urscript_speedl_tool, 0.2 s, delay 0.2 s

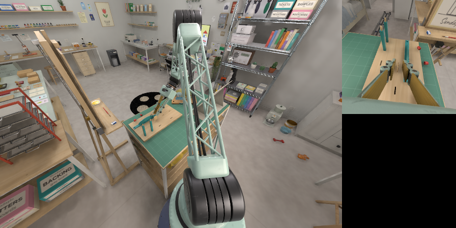R -130 672 766, -51 71 -48, -69 0 72, 26. Camera 770, 0 67 74, 100 0 0

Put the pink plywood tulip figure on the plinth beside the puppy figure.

speedl(in_tool([-0.003, 0.001, 0.007, 0.00, 0.00, 0.00]), a=5)
rq_move(217)
